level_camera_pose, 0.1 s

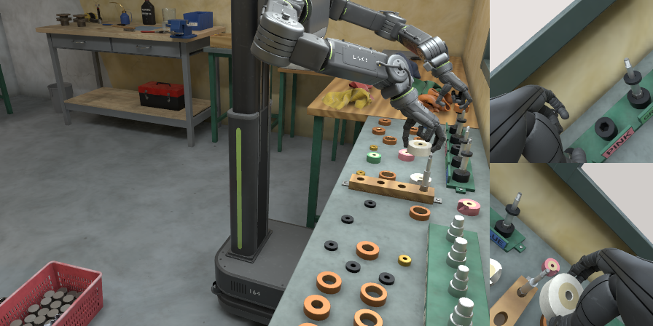R 434 398 928, 0 100 0, 92 0 -40, 49, tips 13 9 105, 20 71 105, 5 71 105, -9 36 47, -18 35 43. L 673 413 1267, -5 99 -11, -86 1 51, 26, tips 13 -13 91, 13 -66 92, 6 -37 62, -8 -34 55, -18 -33 50. Base. Camera 563, 0 43 90, 100 0 0
R608599482500600500592500460049t500500500i500500500m500500500r500500500l500500500 L668603567495599489414501551026t500500500i500500500m500500500r500500500l500500500 B500500500

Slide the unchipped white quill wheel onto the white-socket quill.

R619595496500600500592500460034t502522496i499489499m500490498l501499500 L672607584497600493413500550026l501500499
